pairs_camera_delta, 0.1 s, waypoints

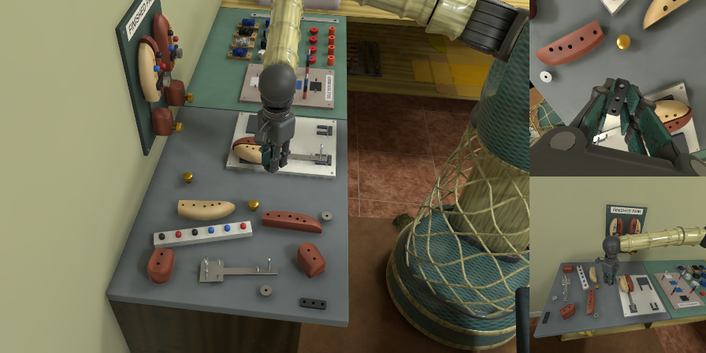R 25 -42 1212, -2 70 71, -67 -54 52, 20. Base. Camera 953, 2 -70 -71

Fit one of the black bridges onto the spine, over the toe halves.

position x=-8 y=-82 z=+86 rotation rx=+0.7 ry=-26.5 rz=-27.1 grip=-20 | base forward=+0 left=+0 turn_left=+0.0
